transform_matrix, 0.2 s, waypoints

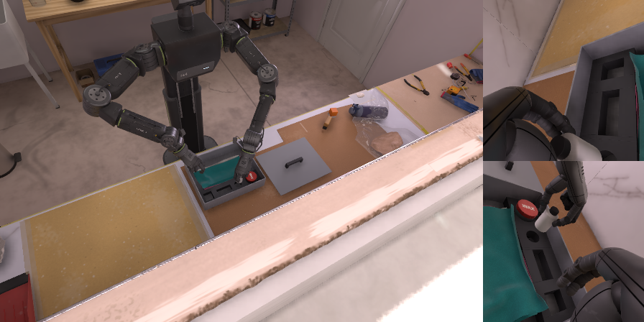R 510 -202 152, 0 0 -100, 82 57 0, 53, tips 13 7 104, 20 72 105, 5 72 105, -8 34 55, -18 32 50. L 620 -33 108, 0 1 -100, -61 79 0, 25, tips 13 -19 105, 20 -56 106, 6 -57 105, -9 -36 47, -18 -35 42. Base. Camera 1178 -445 1248, -45 34 -83, 51 86 7
right matrix: -0.571 0.821 -0.002 0.510 0.821 0.571 0.003 -0.202 0.004 0.000 -1.000 0.152; gripper: 0.053; thumb: 0.013 0.007 0.104; index: 0.020 0.072 0.105; middle: 0.005 0.072 0.105; ring: -0.008 0.034 0.055; little: -0.018 0.032 0.050
left matrix: -0.790 -0.614 0.003 0.620 -0.614 0.790 0.006 -0.033 -0.006 0.003 -1.000 0.108; gripper: 0.025; thumb: 0.013 -0.019 0.105; index: 0.020 -0.056 0.106; middle: 0.006 -0.057 0.105; ring: -0.009 -0.036 0.047; little: -0.018 -0.035 0.042
base: 0.000 0.000 0.000

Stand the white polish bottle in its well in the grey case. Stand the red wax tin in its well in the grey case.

right matrix: -0.571 0.821 -0.002 0.510 0.821 0.571 0.002 -0.202 0.003 -0.001 -1.000 0.152; gripper: 0.052; thumb: 0.013 0.006 0.104; ring: -0.009 0.034 0.055; little: -0.017 0.032 0.050
left matrix: -0.790 -0.613 0.002 0.620 -0.613 0.790 -0.002 -0.033 0.000 -0.002 -1.000 0.101; gripper: 0.010; thumb: 0.014 -0.038 0.100; index: 0.018 -0.045 0.103; middle: 0.005 -0.047 0.102; ring: -0.009 -0.035 0.047
